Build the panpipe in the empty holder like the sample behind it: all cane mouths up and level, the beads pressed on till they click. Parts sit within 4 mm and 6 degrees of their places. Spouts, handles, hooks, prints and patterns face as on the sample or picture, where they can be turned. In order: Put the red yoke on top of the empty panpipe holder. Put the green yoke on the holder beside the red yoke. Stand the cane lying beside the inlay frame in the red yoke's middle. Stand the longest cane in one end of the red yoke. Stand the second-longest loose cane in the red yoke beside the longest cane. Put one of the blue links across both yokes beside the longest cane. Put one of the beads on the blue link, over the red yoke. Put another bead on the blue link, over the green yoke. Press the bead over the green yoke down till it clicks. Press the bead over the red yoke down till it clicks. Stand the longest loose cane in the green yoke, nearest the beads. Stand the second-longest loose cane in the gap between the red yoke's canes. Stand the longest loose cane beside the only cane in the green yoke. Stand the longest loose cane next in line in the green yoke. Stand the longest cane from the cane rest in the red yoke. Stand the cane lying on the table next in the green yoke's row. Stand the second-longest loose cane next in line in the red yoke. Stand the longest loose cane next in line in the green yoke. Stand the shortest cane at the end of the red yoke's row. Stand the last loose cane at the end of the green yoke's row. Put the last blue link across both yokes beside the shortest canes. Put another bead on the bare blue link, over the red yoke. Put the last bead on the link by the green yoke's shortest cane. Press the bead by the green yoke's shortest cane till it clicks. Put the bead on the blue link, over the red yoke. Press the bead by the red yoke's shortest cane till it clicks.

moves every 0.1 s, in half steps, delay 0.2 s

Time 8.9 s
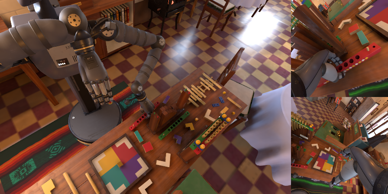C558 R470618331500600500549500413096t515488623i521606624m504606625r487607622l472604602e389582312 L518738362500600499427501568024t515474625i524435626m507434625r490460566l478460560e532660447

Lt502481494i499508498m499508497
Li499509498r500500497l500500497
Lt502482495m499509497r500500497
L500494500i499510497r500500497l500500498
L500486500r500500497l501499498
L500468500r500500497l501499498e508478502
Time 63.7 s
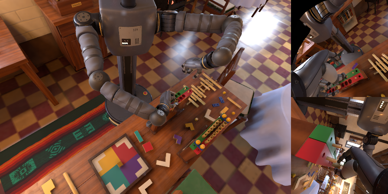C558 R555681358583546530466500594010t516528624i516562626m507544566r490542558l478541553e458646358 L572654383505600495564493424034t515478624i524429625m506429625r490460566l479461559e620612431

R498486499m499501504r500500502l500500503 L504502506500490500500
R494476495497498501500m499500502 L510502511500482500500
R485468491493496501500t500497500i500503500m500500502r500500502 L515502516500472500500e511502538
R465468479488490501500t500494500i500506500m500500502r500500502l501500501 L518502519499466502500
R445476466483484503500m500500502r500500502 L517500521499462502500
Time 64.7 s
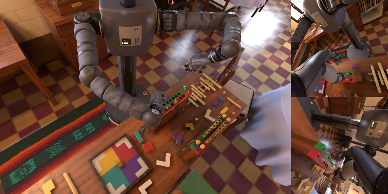C558 R537673347575557534449517585020t515523624i515571626m506544574r490541565l478540559e452635354 L578654389505600496591494459034t515478624i524429625m506429625r490460566l479461559e625617447

R416528448470474508500e470470493 L519502522500462500500
R417536450472474507500 L519502520499462502500
R418538449472476509500 L519502520499462502500
R417540450472476509500 L519502520499462502500
R417540450470474508500 L519502522499462502500
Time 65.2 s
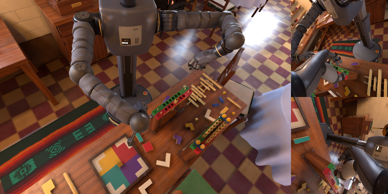C558 R514680334563570534430532564020t515523624i515571626m506544574r490540566l479539560e444628353 L583654395504600498600496494034t515478624i524429625m506429625r490460566l479461559e625624462

R417542450471474506500 L519502522499462502500
R417540450472476507500 L519502522500462500500
R417540450472476509500 L518502519502462501500e488530541
R417540450470476508500 L518500519501462503500
R417542450470476508500e450484503 L519502520499462502500
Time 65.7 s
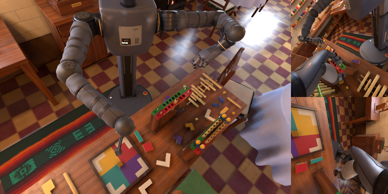C558 R491690320550582527416540536020t515523624i515571626m506544574r490540566l479539560e433626352 L589654401504600499596497529034t515478624i524429625m506429625r490460566l479461559e623631476

R417540450470474508500e452486504 L520502523500462500500
R416540452472474509500 L519502522500462500500
R416542452472476507500 L519502522499462502500
R415542450471476506500 L519502520499462502500
R415542451471476506500 L519502520499462502500e478526534
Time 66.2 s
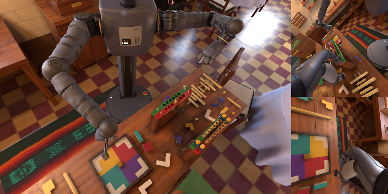C558 R468701307539591514408539504020t515523624i515571626m506544574r490540566l479539560e420625353 L594654406502600500579498561034t515478624i524429625m506429625r490460566l479461559e619639488

R416542452472476509500 L517502521499462502500e478526529
R416542452472474509500 L519502522502462501500e479522526
R416542452471474506500 L518502519502464501500
R415542451471476506500 L517502517500468500500
R415544451471476506500 L510502511500478500500
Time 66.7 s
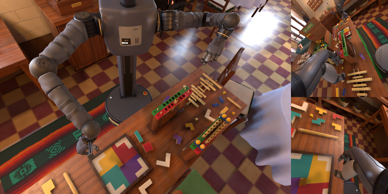C558 R445712293531595498408530473020t515523624i515571626m506544574r490540566l479539560e407626356 L599654412501600501553499585034t515478624i524429625m506429625r490460566l479461559e613646497

R415542451470476508500 L506502507500486500500
R417542450470476508500
R417544450471476506500e460538523 L502502501500498500500
R420540454471478504500e467542520
R428536460475482506500e475536519
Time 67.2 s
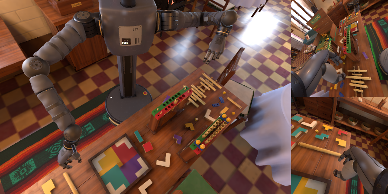C558 R423723280527594480416513447020t515523624i515571626m506544574r490540566l479539560e395632361 L601654414500600500540500592034t515478624i524429625m506429625r490460566l479461559e609648501

R448526469480486504500e489524510
R467518480488492501500
R485508491493496501500
hold
hold
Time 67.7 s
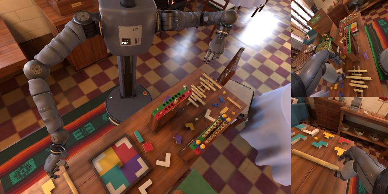C558 R408729272528591469424501434020t515523624i515571626m506544574r490540566l479539560e390641365 L601654414500600500540500592034t515478624i524429625m506429625r490460566l479461559e609648501

hold
R501510498
R504518497501502498500
R504532497
R501542498t500504500i500495500
R501544498t500505500i500494500
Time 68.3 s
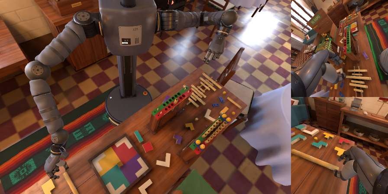C558 R408731272528591468424500435020t515523624i515571626m506544574r490540566l479539560e391642365 L601654414500600500540500592034t515478624i524429625m506429625r490460566l479461559e609648501

R500538500t500505500i500494500
R500526500t500504500i500493500
R500514500t500504500i500493500
Rt500504500i501493500
Rt500500499i501496500
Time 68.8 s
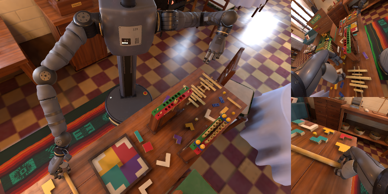C558 R409740271528591468424501435011t515528624i515564626m506544574r490540566l479539560e396649364 L601654414500600500540500592034t515478624i524429625m506429625r490460566l479461559e609648501

Rt500505498i501493497l500500499
Rt501510497i502489496m500500497r500500497l500500497
Rt501507499i501494498
Rt501507499m500500497r500500497l501500497
Rm500500497r500500497l501501497
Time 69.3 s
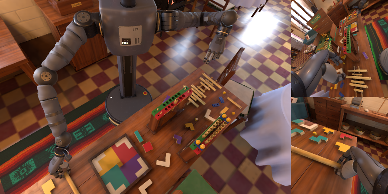C558 R409741271528591468424500435007t515529624i516559625m506544573r490540565l479539559e396649364 L601654414500600500540500592034t515478624i524429625m506429625r490460566l479461559e609648501

R498496499m500500497r500500497
R500486500
R504470502500502500500m500500497r500501498l500501499
R510456507503504499500
R526444514509510495500
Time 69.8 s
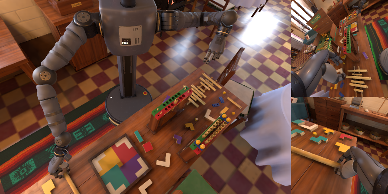C558 R409739271528591468424501435007t515530624i516560626m506544568r491540560l479540554e395648364 L601654414500600500540500592034t515478624i524429625m506429625r490460566l479461559e609648501

R543440527515514492500m500500499r499501499l500501499
R562438538520520490500t501507498i501493497m500500499
R572438545523524489500t501508498i501491497m500500498r499501498l500500499e501448494
R579436548524524487500t501510497i501490497m500500498r500501498l500500499e510452489
R579436548526524486500t501512497i501489497m500500498l500500498e513454491
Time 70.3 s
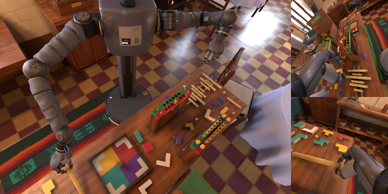C558 R417725277530592473418510444007t515530624i516560626m506544566r490542558l479541553e391637364 L601654414500600500540500592034t515478624i524429625m506429625r490460566l479461559e609648501

R579436548526526486500t501513496i502488496
R579436548526526486500t501514496i502486495r500501499
R579438548526526486500
R579436548526526486500m500501499
R581438549526526486500
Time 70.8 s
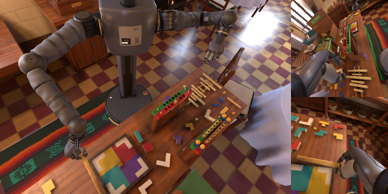C558 R438707290536592486410531469006t515531624i516559626m507545564r490543556l478541551e395627361 L601654414500600500540500592034t515478624i524429625m506429625r490460566l479461559e609648501

R581436549525526485500
R579438548525526485500
R579436548526526486500
R579438548526526486500e540472490
R578438550526526488500
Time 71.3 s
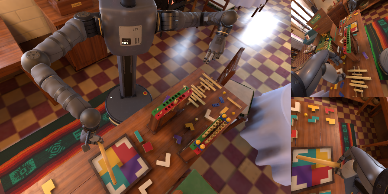C558 R459690302546589496411546499007t515530624i516559626m507546563r490543556l478541551e402620358 L601654414500600500540500592034t515478624i524429625m506429625r490460566l479461559e609648501

R577438549524526487500
R577438549525526485500
R577438549525524485500
R577438549525524485500
R577438549525526485500t501512497i502489496l500501500
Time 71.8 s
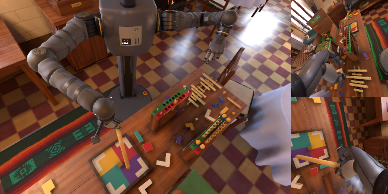C558 R481672315557582503421553531007t515530624i516559626m507546563r490543556l478541551e412615356 L601654414500600500540500592034t515478624i524429625m506429625r490460566l479461559e609648501

R577438549524526487500t501513496i502487495
R577438549524526487500t501514496
R577438549525524485500
R575440548525524485500e529484500
R574440550525526485500e529480500
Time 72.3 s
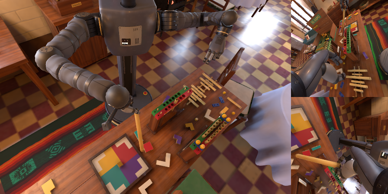C558 R502655328567574505439552559007t515530624i516559625m507546563r490543556l478542551e421612354 L601654414500600500540500592034t515478624i524429625m506429625r490460566l479461559e609648501

R576438551525526485500
R578438552525526485500
R576438551525526485500
R576440551525524485500
R576442551525524485500
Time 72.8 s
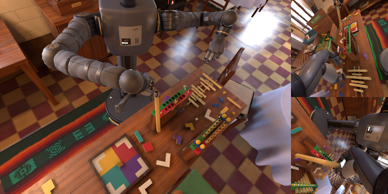C558 R523637341577563503462543582007t515530624i516559625m507546563r490543556l478542551e428608354 L601654414500600500540500592034t515478624i524429625m506429625r490460566l479461559e609648501

R578446552525526485500
R579452552525526485500
R579460552525526485500
R578472554525528485500
R578484552525528485500e524492505
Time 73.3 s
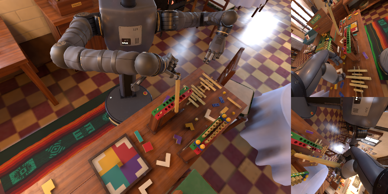C558 R544621355585553497488526596007t515530624i516559625m507546563r490543556l478542551e436606355 L601654414500600500540500592034t515478624i524429625m506429625r490460566l479461559e609648501

R572498549522524486500e527498504
R566512544519522487500
R549520532514516489500
R529520518510510493500
R512514508t501512497i502489497
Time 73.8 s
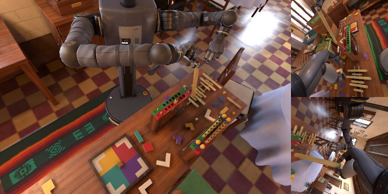C558 R565617367589544487513505599007t515530624i516559625m507546563r490543556l478542551e444606356 L601654414500600500540500592034t515478624i524429625m506429625r490460566l479461559e609648501

R503506504501502498500t501507498i501493498
Rt501506498i501494498m500499501l501499501
Rr500499501
Rm500499502
R500498500499500502500l500500501
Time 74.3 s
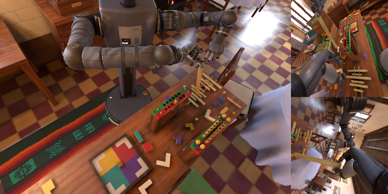C558 R569620370589542484518500598007t516530624i516560626m507545563r490543556l478542551e446607355 L601654414500600500540500592034t515478624i524429625m506429625r490460566l479461559e609648501

R500494500501500507500
R500490500501500516500
R502492501504500524500
R504498500505500527500
R504504500504500529500
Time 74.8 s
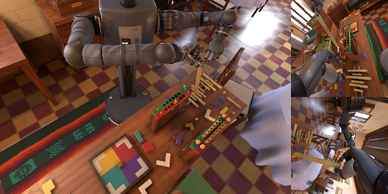C558 R569618370587547484518500598007t516530624i516560625m507544565r490542557l478541552e447604357 L601654414500600500540500592034t515478624i524429625m506429625r490460566l479461559e609648501

R503504499502500523500
R503504499502500514500
R500502500501500507500
R500502500501500503500
hold
